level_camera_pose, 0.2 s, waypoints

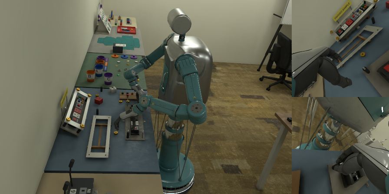R 45 976 1656, 1 100 2, 76 0 -65, 7, tips 15 36 125, 21 59 125, 4 58 125. L -35 900 1227, 0 100 0, 100 0 5, 73, tips 15 -3 124, 21 -91 126, 4 -91 125. Base. Camera 1023, 4 49 87, 100 -9 0
R511744664501600502576500435007t500500500i500500500m500500500 L491725557500600500600500505073t500500500i500500500m500500500 B500500500

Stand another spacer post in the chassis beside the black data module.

R511744664501600502576500434008t500499500i500501500m500501500
